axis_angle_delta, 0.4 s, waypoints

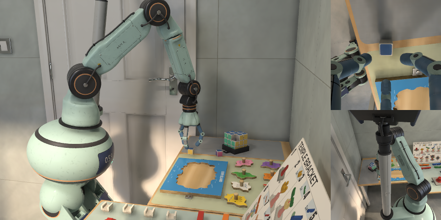R 331 239 776, 0 0 -100, 79 -62 0, 52, tips 0 -34 147, 29 17 147, -29 17 147. Base. Camera 577 -1148 1277, -24 94 -24, 97 24 -2

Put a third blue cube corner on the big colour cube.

position: 0.2 0.9 -0.1; rotation: -0.04 0.80 -0.60 0.3; gripper: 5.2; thumb: 0.0 0.0 0.0; index: 0.0 0.0 0.0; middle: 0.0 0.0 0.0
base: 0.0 0.0 0.0
